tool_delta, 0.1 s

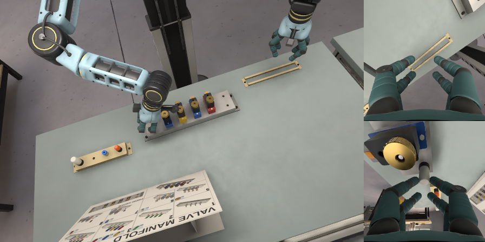R -226 666 320, -43 90 -6, 13 0 -99, 19, tips 19 -17 131, 19 17 132, -19 14 131, -19 -14 131. L 268 590 522, 0 100 -1, -90 0 43, 35, tips 18 26 131, 19 -26 131, -19 -26 131, -19 26 131. Base. Camera 763, -12 89 43, 99 14 0

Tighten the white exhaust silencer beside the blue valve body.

R501495500518500537484t500507496i500487494m500491495r500509495 L500500500500500500501t500500500i500499500m500500500r500500500 B500500500
